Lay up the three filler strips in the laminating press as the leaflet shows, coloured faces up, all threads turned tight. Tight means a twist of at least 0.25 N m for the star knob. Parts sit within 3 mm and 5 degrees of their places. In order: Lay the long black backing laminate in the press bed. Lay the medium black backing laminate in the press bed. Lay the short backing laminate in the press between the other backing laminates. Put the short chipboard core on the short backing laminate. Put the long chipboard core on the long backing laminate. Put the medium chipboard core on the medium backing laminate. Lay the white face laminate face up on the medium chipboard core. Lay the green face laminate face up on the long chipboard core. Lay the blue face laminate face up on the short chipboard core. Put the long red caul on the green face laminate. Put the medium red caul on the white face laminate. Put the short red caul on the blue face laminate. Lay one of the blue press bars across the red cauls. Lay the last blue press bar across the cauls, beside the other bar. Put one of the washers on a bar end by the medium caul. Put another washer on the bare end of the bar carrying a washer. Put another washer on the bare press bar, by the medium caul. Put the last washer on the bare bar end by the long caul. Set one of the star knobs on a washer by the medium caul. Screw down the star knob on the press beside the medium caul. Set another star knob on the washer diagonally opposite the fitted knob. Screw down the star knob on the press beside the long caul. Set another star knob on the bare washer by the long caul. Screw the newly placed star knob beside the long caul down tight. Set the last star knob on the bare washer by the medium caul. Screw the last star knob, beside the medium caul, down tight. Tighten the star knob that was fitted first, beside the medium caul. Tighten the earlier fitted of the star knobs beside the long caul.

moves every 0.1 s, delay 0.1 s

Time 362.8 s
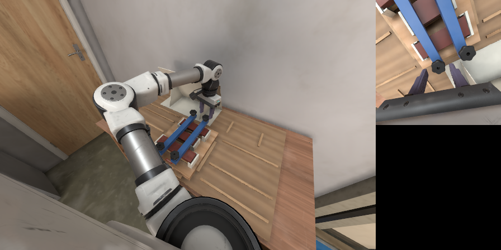C546 R522612375500600500428500569053e455551316

R501517500
R500513499
R500507500
hold
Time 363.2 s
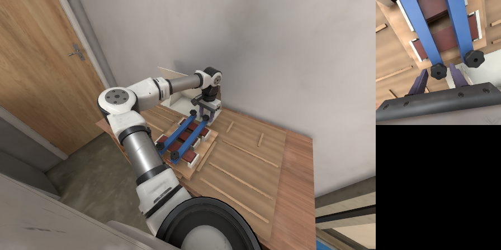C546 R522617375500600500425500566053e454553317

R500500500
hold
R500500500500500500475
hold
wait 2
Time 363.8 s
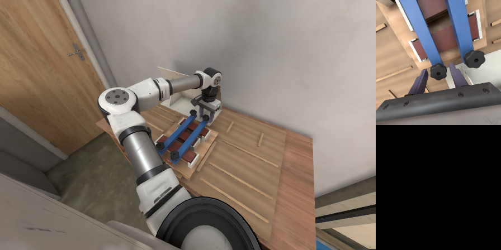C546 R522617375500600500425500566046e454553317

hold
hold
R500500500500503500500
R500500500500520500500
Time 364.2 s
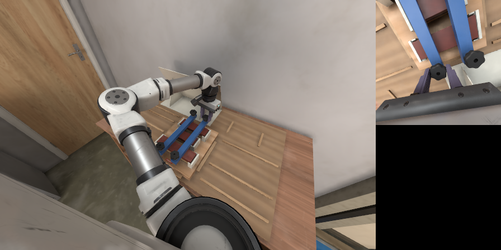C546 R522617375500600500426500568037e454553317

R500500500500538500500
R500500500500546500500
R500500500500547500500
R500500500500547500500
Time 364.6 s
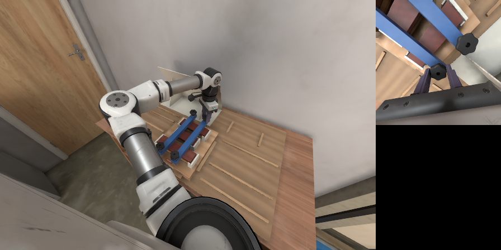C546 R522617375500600500480500598037e454557317

R500500500500546499500
R500500500500537499500
R500500500500526500500
R500500500500517500500
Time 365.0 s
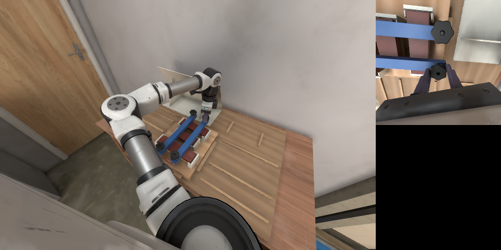C546 R522617375500600500533500594037e453559318

R500500500500511500500
R500500500500508500500
R500500500500508500500
R500500500500508500500
